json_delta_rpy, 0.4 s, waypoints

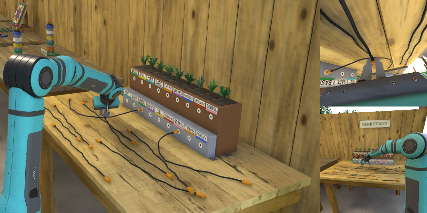R 529 567 888, 6 65 -76, -100 9 0, 12. Base. Camera -49 -1141 1547, 43 84 -32, 90 -44 5

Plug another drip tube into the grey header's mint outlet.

{"arm": {"position": {"x": -17.6, "y": 151.5, "z": 76.4}, "rotation": {"roll": 0.4, "pitch": -0.2, "yaw": -24.9}, "grip": 0.00}, "base": {"forward": 0.0, "left": -0.1, "turn_left": 0.0}}
